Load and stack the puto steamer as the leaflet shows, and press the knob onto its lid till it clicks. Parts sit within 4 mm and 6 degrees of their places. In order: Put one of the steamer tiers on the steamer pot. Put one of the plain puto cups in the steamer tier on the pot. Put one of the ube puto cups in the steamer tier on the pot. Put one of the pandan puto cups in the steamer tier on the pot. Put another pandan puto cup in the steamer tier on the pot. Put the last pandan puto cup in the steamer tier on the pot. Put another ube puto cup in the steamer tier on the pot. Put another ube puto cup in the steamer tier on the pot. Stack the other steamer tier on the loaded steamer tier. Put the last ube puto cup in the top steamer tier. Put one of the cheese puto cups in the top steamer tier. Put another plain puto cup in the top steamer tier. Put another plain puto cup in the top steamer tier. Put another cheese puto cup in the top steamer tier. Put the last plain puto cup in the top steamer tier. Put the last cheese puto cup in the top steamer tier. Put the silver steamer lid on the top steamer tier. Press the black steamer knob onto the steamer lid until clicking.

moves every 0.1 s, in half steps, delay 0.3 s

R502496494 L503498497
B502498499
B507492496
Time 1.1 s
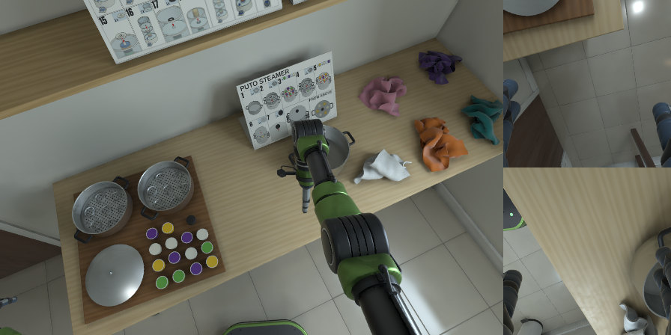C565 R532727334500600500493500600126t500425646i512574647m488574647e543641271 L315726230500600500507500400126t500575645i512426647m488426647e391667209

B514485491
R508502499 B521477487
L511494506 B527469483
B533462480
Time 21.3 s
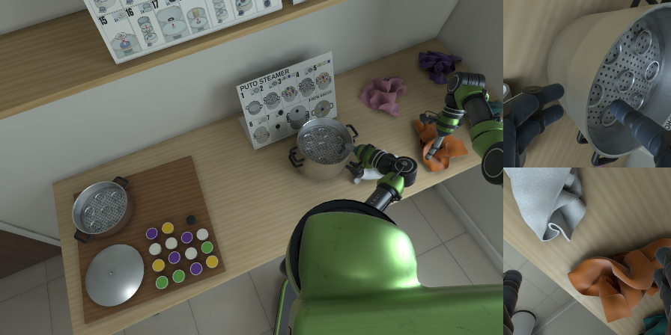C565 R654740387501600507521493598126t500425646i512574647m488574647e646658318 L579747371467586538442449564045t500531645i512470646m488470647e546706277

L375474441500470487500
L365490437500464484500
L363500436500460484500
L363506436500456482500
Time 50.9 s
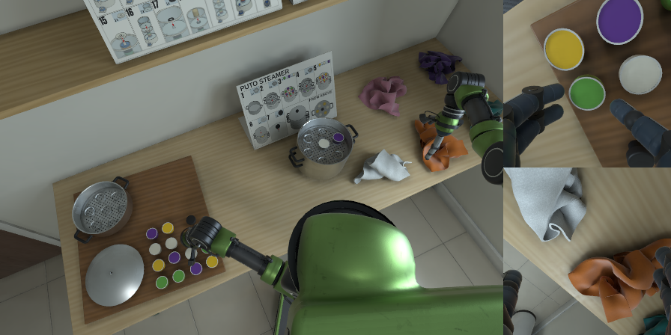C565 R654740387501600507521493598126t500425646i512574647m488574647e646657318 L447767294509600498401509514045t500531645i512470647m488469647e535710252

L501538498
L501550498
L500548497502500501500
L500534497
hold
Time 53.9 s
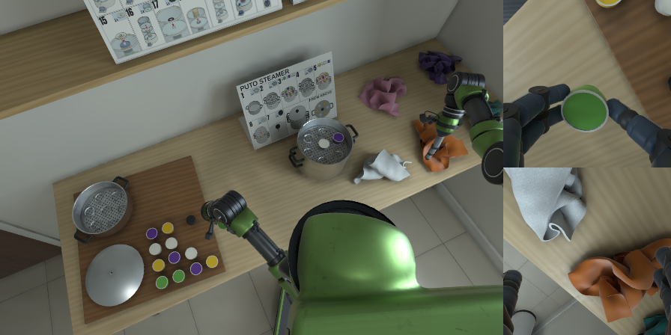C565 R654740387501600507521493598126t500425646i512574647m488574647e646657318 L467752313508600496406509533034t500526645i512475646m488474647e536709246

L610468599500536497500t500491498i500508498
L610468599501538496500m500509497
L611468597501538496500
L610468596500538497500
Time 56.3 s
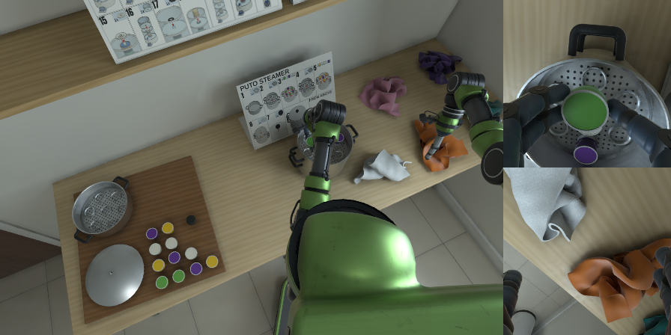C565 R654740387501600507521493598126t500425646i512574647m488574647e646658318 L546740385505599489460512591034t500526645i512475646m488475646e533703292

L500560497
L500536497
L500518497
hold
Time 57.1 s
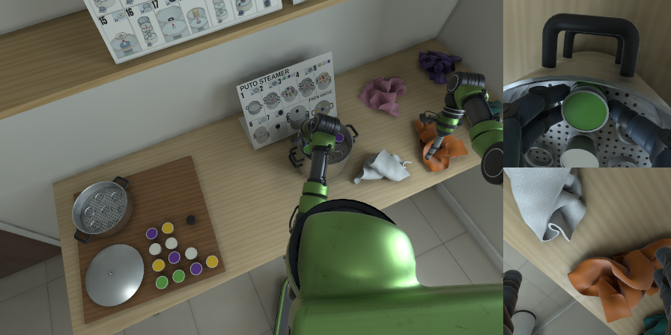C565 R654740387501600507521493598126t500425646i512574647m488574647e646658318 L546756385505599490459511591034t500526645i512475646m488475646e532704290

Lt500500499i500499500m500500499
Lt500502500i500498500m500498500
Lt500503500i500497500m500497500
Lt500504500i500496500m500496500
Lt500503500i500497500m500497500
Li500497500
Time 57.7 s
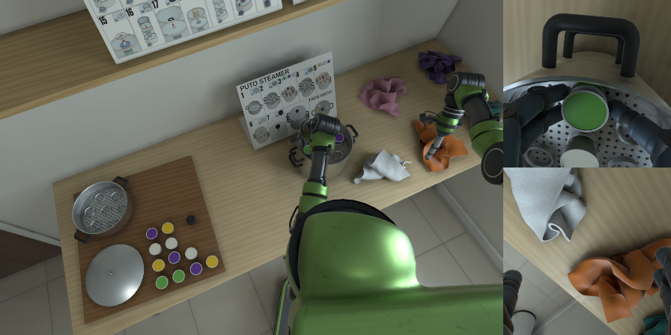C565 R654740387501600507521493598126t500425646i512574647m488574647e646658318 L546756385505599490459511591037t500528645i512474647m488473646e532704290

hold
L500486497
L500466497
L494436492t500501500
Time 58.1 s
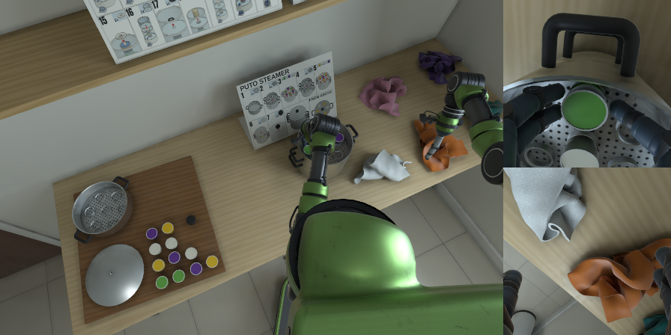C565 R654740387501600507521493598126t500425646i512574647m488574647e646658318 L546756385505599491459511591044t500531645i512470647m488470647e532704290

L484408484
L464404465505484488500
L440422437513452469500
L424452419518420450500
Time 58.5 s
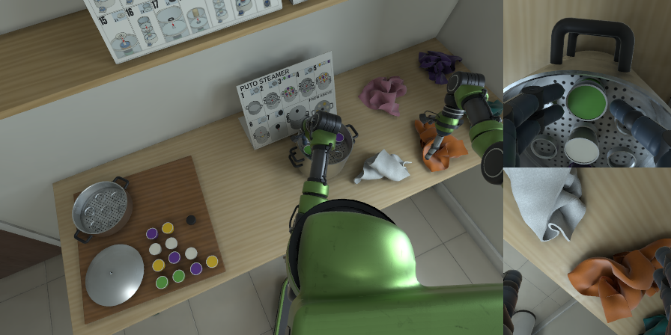C565 R654740387501600507521493598126t500425646i512574647m488574647e645658318 L545750385505599491459510591045t500531645i512469647m488470647e532704290

L418474414518396434500
L419484422516384430500
L419488435513378428500
L414488447509376430500
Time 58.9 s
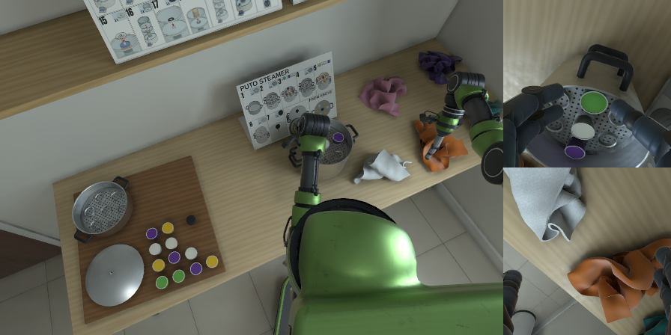C565 R654740387501600507521493598126t500425646i512574647m488574647e645658318 L537739376523597501439513578046t500532645i512469647m488470647e528707282

L406488456508374431500
L394486465508372434500
L380488466507372435500
L369488464508370437500
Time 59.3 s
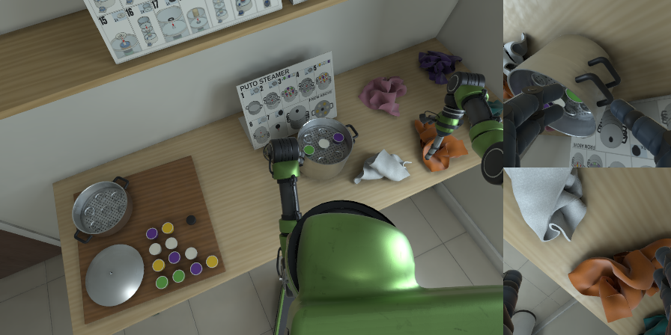C565 R654740387501600507521493598126t500425646i512574647m488574647e646657318 L524736367548581533413540528046t500532645i512469647m488470647e525710263

L357492460507370438500
L349496453507372441500
L346500448506376445500
L348506439506380448500
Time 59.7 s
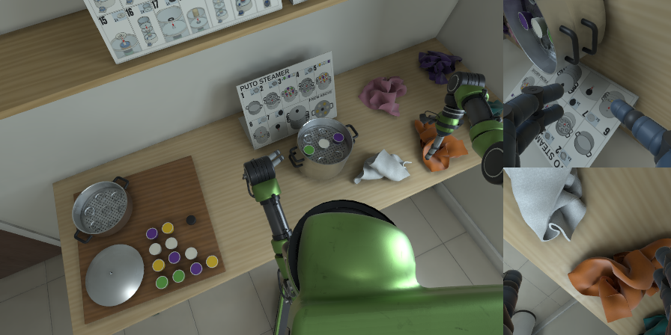C565 R654740387501600507521493598126t500425646i512574647m488574647e646657318 L505734362537562569434570473046t500532645i512469647m488470647e527710253

L350508430507382451500
L355514421505386453500
L358516414504388454500
L365520406504390454500
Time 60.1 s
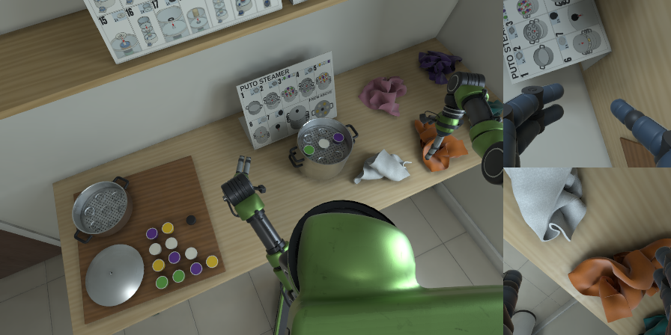C565 R654740387501600507521493598126t500425646i512574647m488574647e646657318 L480734355501553585487584448046t500532645i512469647m488470647e531710249

L370524400506392455500
L376526392506392455500
L385530384506392455500
L393534378507392454500
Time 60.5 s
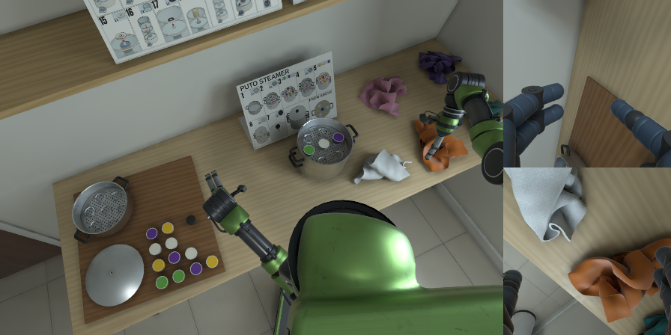C565 R654740387501600507521493598126t500425646i512574647m488574647e646657318 L457737341465555575540582459046t500532645i512469647m488470647e533710250

L401538372507392451500
L409540368506390448500
L417542362506388445500
L424544359506384443500
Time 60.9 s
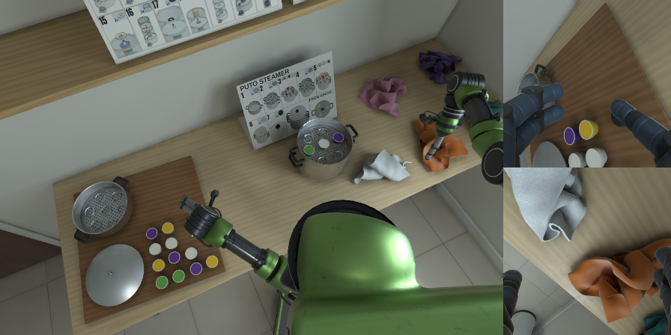C565 R654740387501600507521493598126t500425646i512574647m488574647e646657318 L438742323442565549573568496046t500532645i512469647m488470647e531710254

L432548353507380438500
L439548354506378433500
L445548353506378427500
L449548361506390427500
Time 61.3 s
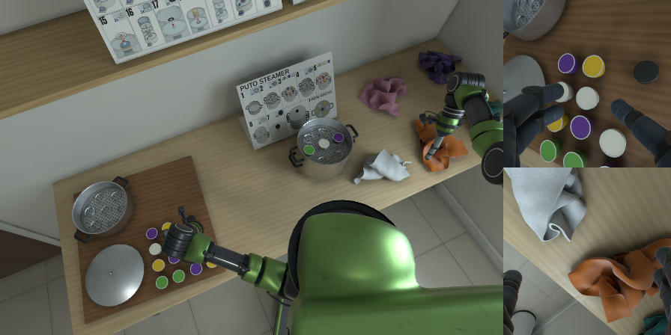C565 R654740387501600507521493598126t500425646i512574647m488574647e646657318 L424750300445582516577543547046t500532645i512469647m488470647e524711257

L450548375504408433500
L455550398502436450500
L462552427501462470500
L473544457
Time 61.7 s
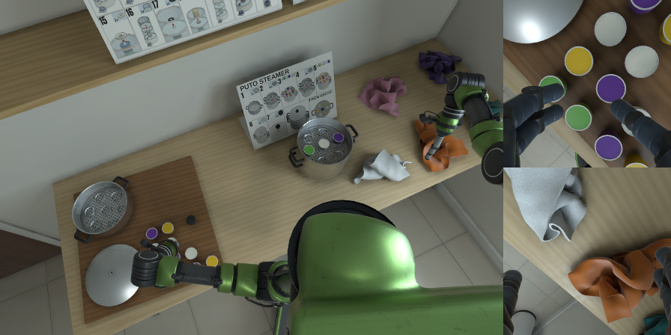C565 R654740387501600507521493598126t500425646i512574647m488574647e646657318 L416758277479597493543516589046t500532645i512469647m488470647e508709259

L487526479
L495510491
hold
hold
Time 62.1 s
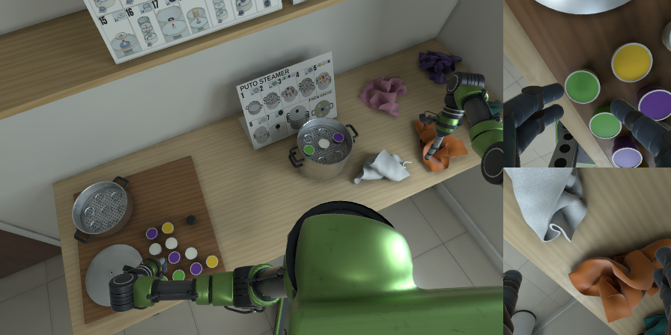C565 R654740386501600507521493598126t500425646i512574647m488574647e646657318 L410766266498600492525508597046t500532645i512469647m488470647e493705256

hold
L495520496
L492538494
L492552494
L495548496499500502500
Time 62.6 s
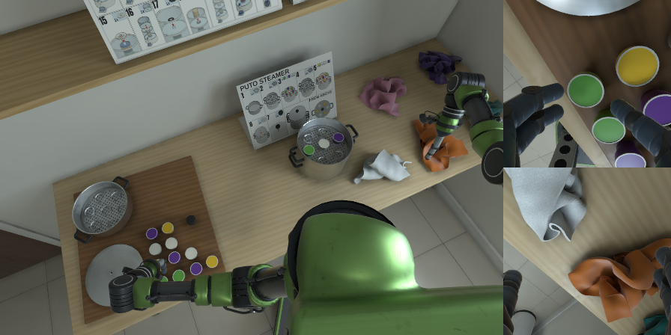C565 R654740386501600507521493598126t500425646i512574647m488574647e646657318 L410767265498600492524509597046t500532645i512469647m488470647e492704256

L500534497
hold
hold
hold
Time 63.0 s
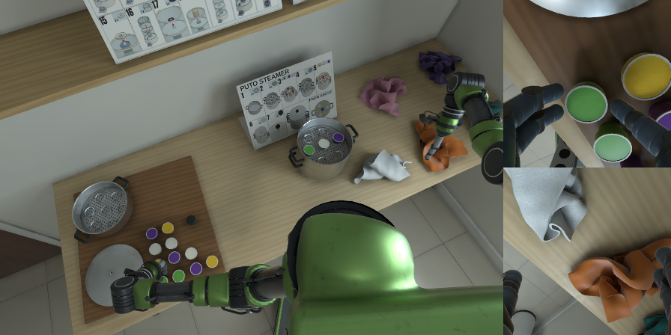C565 R654740386501600507521493598126t500425646i512574647m488574647e646657318 L408774265498600492524509597046t500532645i512469647m488470647e490704255

hold
hold
Lt500496500i500505500m500505500
hold
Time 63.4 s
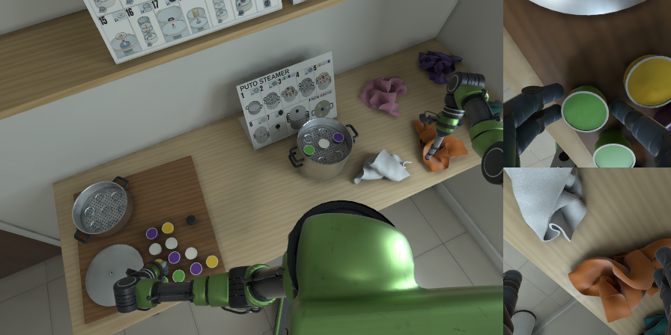C565 R654740386501600507521493598126t500425646i512574647m488574647e646657318 L408776265497600491524509597046t500532645i512469647m488470647e490704255

Lt500496500i500505500m500505500
Lt500499500i500501500m500501500
Lt500496499i500503499m500503499
Lt500492498i500506498m500507498
L501488498t500495499i500503499m500504499
L501466498i500503499m500505499
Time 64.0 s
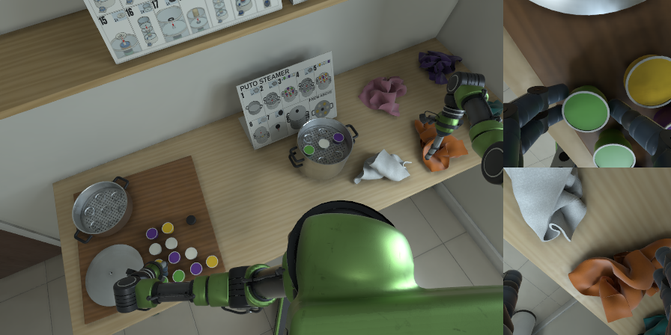C565 R654740386501600507521493598126t500425646i512574647m488574647e646657318 L408776265497600491524509597038t500529645i512474647m488473647e490704255

L507438504500502500500t500494499i500504500m500506499
L518410515500506500500t500493498i500505499
L542400534500510500500
L567408558500516500500t500492498i500506498m500508498
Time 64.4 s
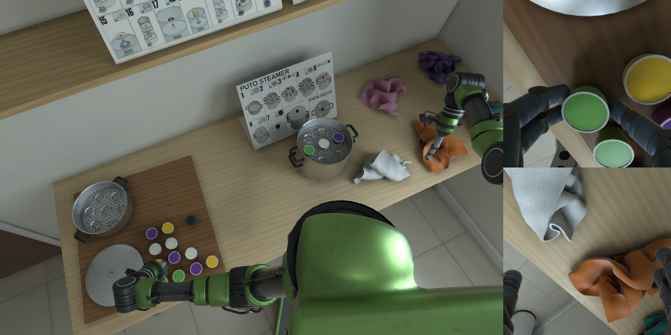C565 R654740386501600507521493598126t500425646i512574647m488574647e646657318 L408774265497600491524509597036t500527645i512475646m488474646e491704255

L590426577500518500500t500491498i500507498m500509498
L602446590501522498500t500490497i500508498m500510497
L610460596501524498500
L611470597501524498500t500488497i500509498m500511497
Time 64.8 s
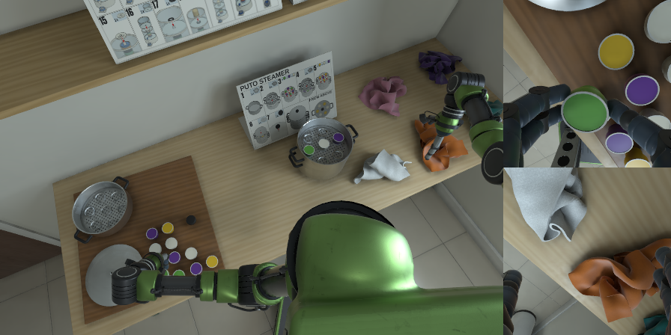C565 R654740386501600507521493598126t500425646i512574647m488574647e646657318 L415759271496600491530510595035t500526645i512476646m488474646e496706257

L613476599500526500500t500489497
L613478599500528500500
L613478599501530498500
L613476599501530498500
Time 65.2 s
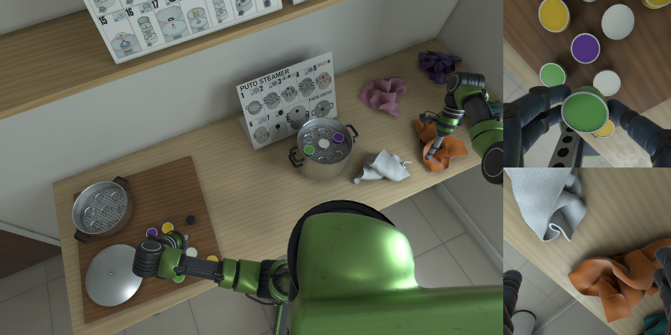C565 R654740387501600507521493598126t500425646i512574647m488574647e646657318 L432753286495600491542510590034t500526644i512476646m488475646e509709259

L613476599501532498500
L613476599501532498500
L612478600501534498500
L612478600501534498500
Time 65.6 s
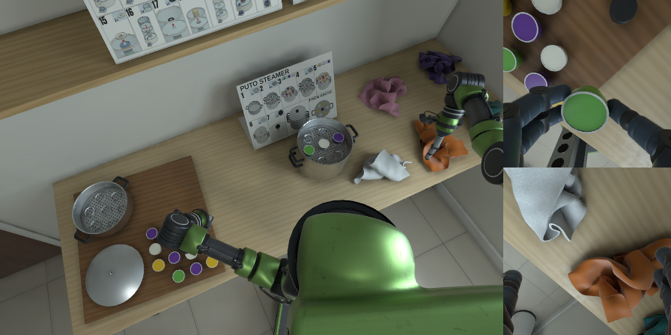C565 R654740387501600507521493598126t500425646i512574647m488574647e646657318 L449749303494599492556510582034t500526644i512476646m488475646e519710259

L612478600501534498500
L612476600501534498500
L613476602501536498500
L613476602503536500500
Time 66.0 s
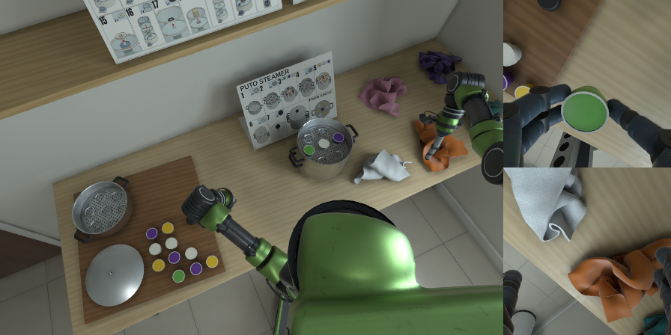C565 R654740387501600507521493598126t500425646i512574647m488574647e646657318 L467746319492599493570511571034t500526644i512476646m488475646e524711258

L613478602503536500500
L612478600501536498500
L612478600501536498500
L613478602501534498500
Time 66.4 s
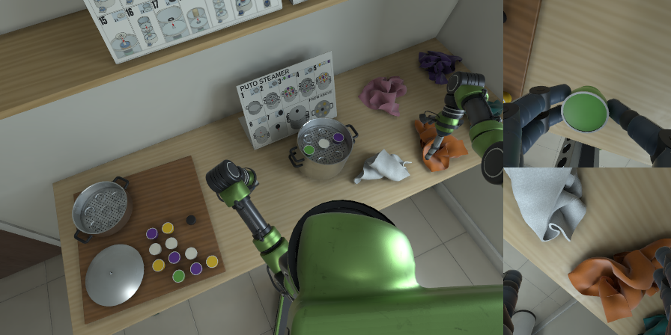C565 R654740387501600507521493598126t500425646i512574647m488574647e646657318 L484742335490599494582511556034t500526644i512476646m488475646e523710260

L613478602501534498500
L613480602501534498500
L613482602501534498500
L615486603501532498500
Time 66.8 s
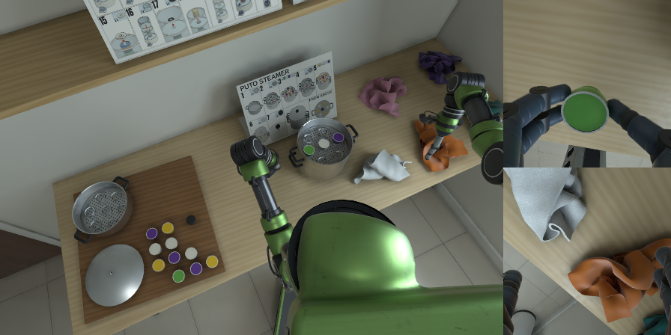C565 R654740387501600507521493598126t500425646i512574647m488574647e646657318 L502739351489599496591511539034t500526644i512476646m488475646e521710268

L615488603501532498500
L613492602501530498500
L613494602501528498500
L612496600501528498500
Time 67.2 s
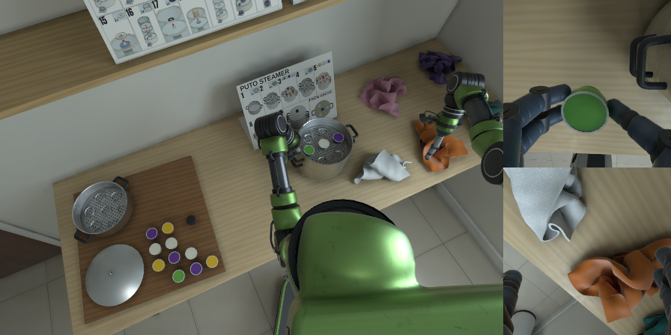C565 R654740387501600507521493598126t500425646i512574647m488574647e645657318 L520737368489599498597511522034t500526644i512476646m488475646e521707282

L612496600501526498500
L612496600503524500500
L611498597503522500500
L608500595503520500500
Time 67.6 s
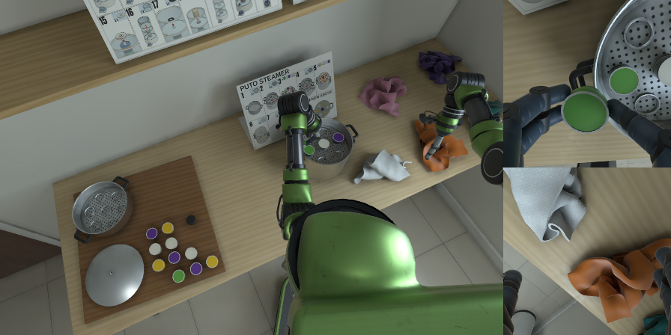C565 R654740387501600507521493598126t500425646i512574647m488574647e645658318 L537737384489599499599511506034t500526644i512476646m488475646e525701298

L595506583501516498500
L575514567501512498500
L550516544501508498500
L528510523
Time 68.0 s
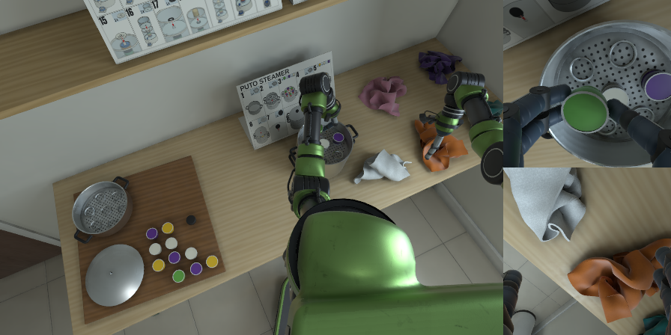C565 R654740387501600507521493598126t500425646i512574647m488574647e645658318 L555737400489599501599511494034t500526644i512476646m488475646e532691313

hold
Lt500491498i500507498m500510498
L500500497t500493499i500506498m500508498
hold
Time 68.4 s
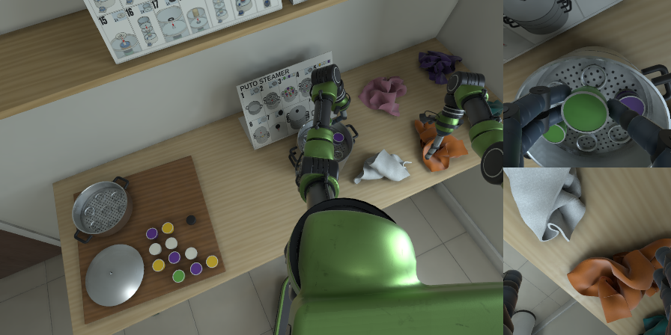C565 R654740387501600507521493598126t500425646i512574647m488574647e645658317 L563739408489599501599511489034t500526644i512476646m488475646e537683323

L500502497
L498520499i500505499
L500540500
L500566500499500502500
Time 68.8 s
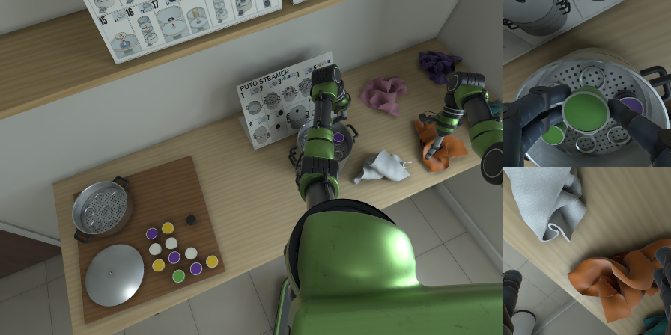C565 R654740387501600507521493598126t500425646i512574647m488574647e645658317 L563739408489599502599511489034t500527645i512476646m488475646e537682323

L500580500
L500576497t500491498i500506498
L500562497t500490498i500507498m500509498
L499538494t500489497i500508498m500510497
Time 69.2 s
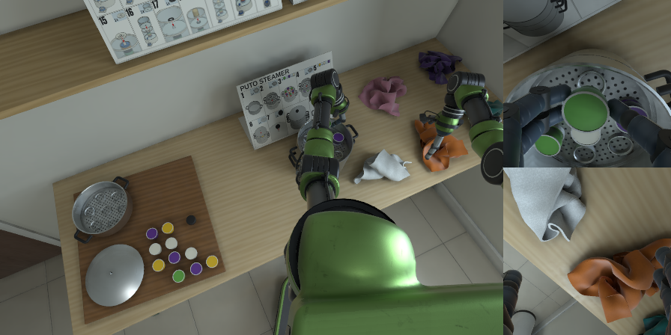C565 R654740387501600507521493598126t500425646i512574647m488574647e645658317 L563746409489599501599511489034t500527645i512476646m488475646e537681324

Lt500488497m500511497
Lt500490498m500509498
Lt500493498i500506498m500508498
Lt500492498m500509498
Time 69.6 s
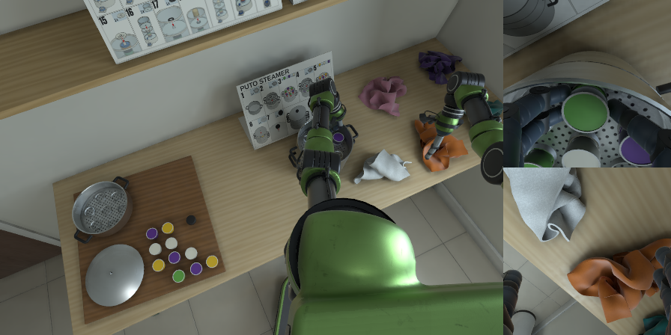C565 R654740387501600507521493598126t500425646i512574647m488574647e645658317 L563756409489599501599511489034t500526645i512476646m488475646e538679326

Lt500490497i500508498m500510497
Lt500495499i500504499m500505499
Lt500500501i500500501m500500501
Lt500502500i500498500m500498500
Lt500503500i500497500m500497500
Lt500503500i500497500m500497500
Lm500497500
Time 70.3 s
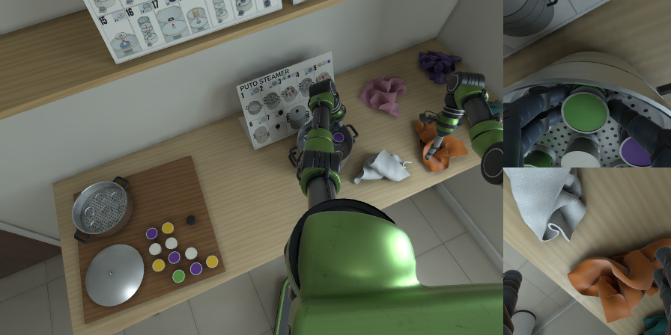C565 R654740387501600507521493598126t500425646i512574647m488574647e646658318 L563756409489599501599511489036t500527645i512475646m488474647e538679326

L500496497i500497500
Lt500501500i500497500
L500486497t500501500m500499500
L500464497t500501500
L495438493t500501500
L487412484
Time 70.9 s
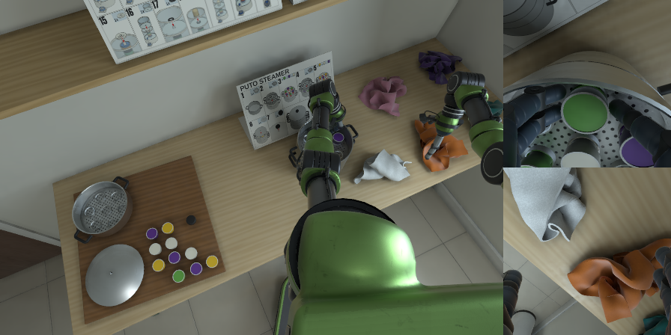C565 R654740387501600507521493598126t500425646i512574647m488574647e645658317 L563757409489599501599511489043t500530645i512471646m488470647e538679326

L465410464500492500500i500499500
L439424436500482500500
L414450413500472500500
L400474399500466500500
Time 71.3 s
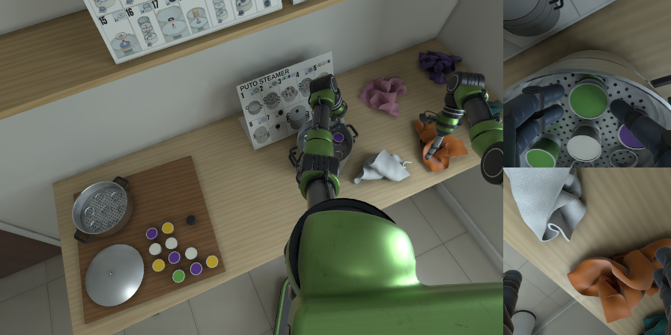C565 R654740387501600507521493598126t500425646i512574647m488574647e645658317 L563749408489599501599511489045t500531645i512470646m488470647e537682324

L395488395500460500500
L393498394499456502500
L395500395499452502500
L396504396499450502500
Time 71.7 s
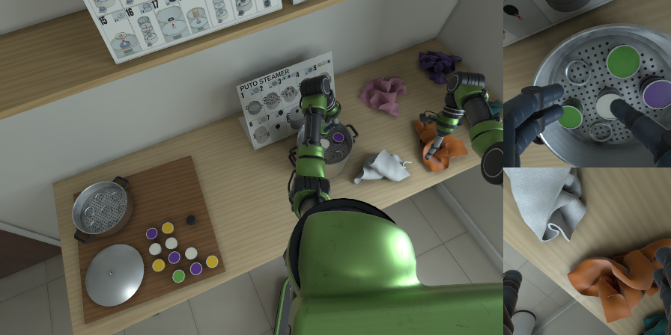C565 R654740387501600507521493598126t500425646i512574647m488574647e646658318 L552739397489599501599511501045t500532645i512469646m488470647e531693311

L401504400500448500500
L404506403500448500500
L409508406500448500500
L411510410500450500500
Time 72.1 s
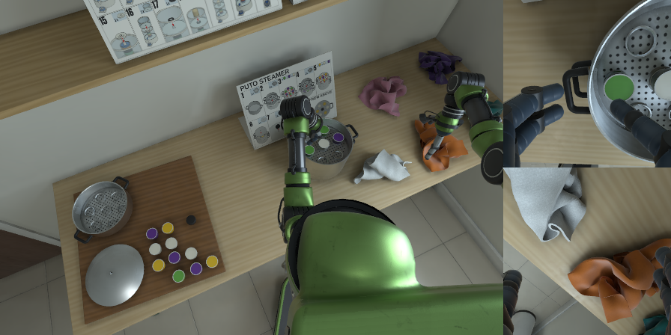C565 R654740387501600507521493598126t500425646i512574647m488574647e646658318 L535739381489599498596511526045t500532645i512469646m488470647e525703293

L414512413500450500500
L417512416500450500500
L418512417499448502500
L420514418499448502500
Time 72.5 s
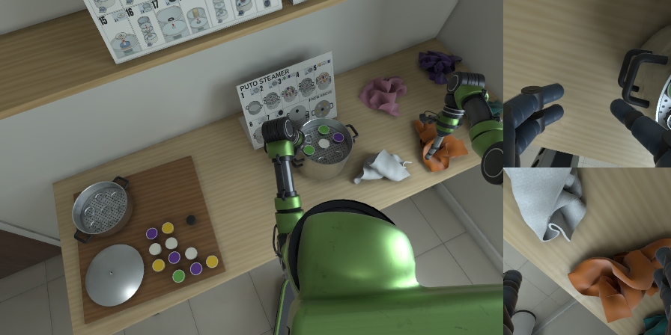C565 R654740387501600507521493598126t500425646i512574647m488574647e646658318 L520740366491599495585510552045t500532645i512469646m488470647e522708277

L421514419499448502500
L421516419502450501500
L420514421502450501500
L420516421502450501500
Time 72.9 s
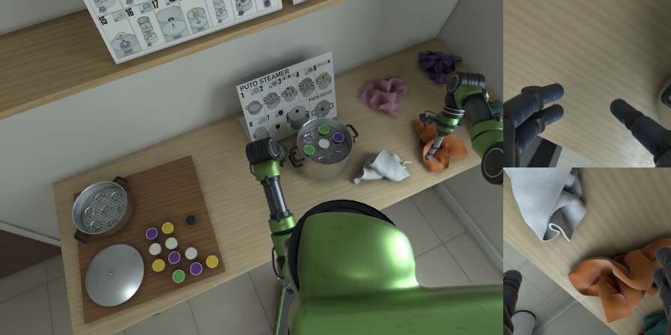C565 R654740387501600507521493598126t500425646i512574647m488574647e646657318 L507743353493599493567510574045t500532645i512469646m488470647e523710264

L422514422500448500500
L423516421499448502500
L423514421499448502500
L421516419499450502500
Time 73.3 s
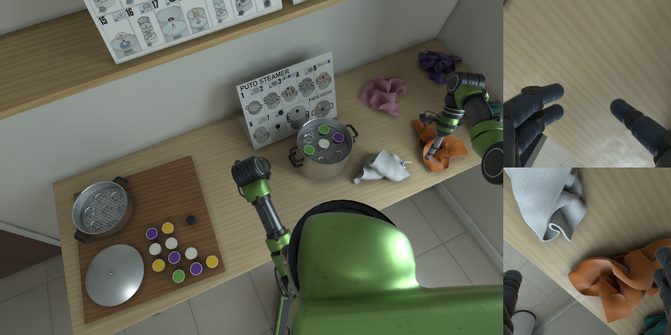C565 R654740387501600507521493598126t500425646i512574647m488574647e646657318 L494745340495600492544509589045t500532645i512469646m488470647e527711255

L421514419502450501500
L419516420502450501500
L418516417500450503500
L417516416499448502500
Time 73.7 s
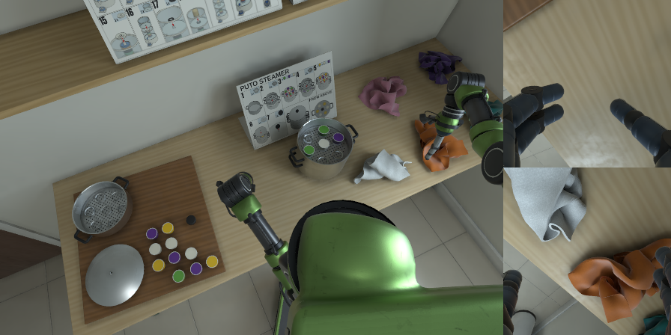C565 R654740387501600507521493598126t500425646i512574647m488574647e646657318 L482748328498600491517510598045t500532645i512469646m488470647e532710249

L415516414499448502500
L414516413500448500500
L411518410500450500500
L406518407500450500500
